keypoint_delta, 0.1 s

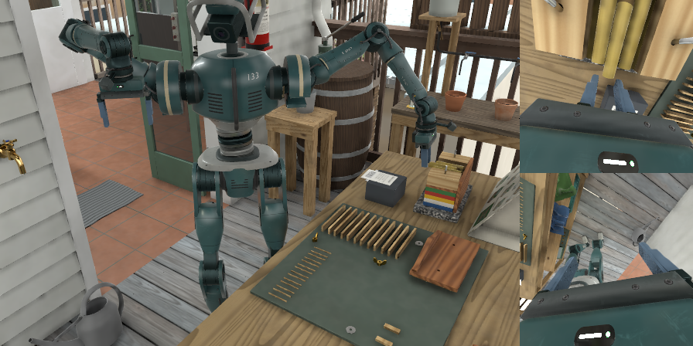R -377 476 1204, 0 100 0, -100 0 -7, 110. L 581 779 1502, 12 99 -8, -53 0 -85, 29. Base. Camera 920, -1 47 88, 100 3 0

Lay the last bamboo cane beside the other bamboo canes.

R500500500 L494500504505499496505499496 B500500500
